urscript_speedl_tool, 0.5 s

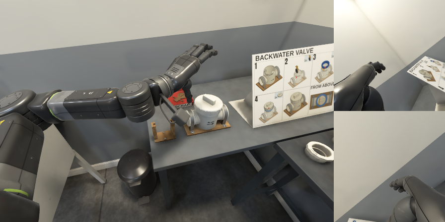R 556 82 112, 30 21 93, 95 1 -31, 96, tips 15 -12 123, 21 106 124, 4 106 125, -13 107 122, -28 104 102. L 96 204 367, 59 57 57, -44 82 -37, 96, tips 15 30 112, 21 -124 112, 4 -124 113, -13 -125 110, -29 -120 89. Base. Head 18 33. Camera 463, -4 67 74, 100 5 0

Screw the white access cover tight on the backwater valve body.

halt
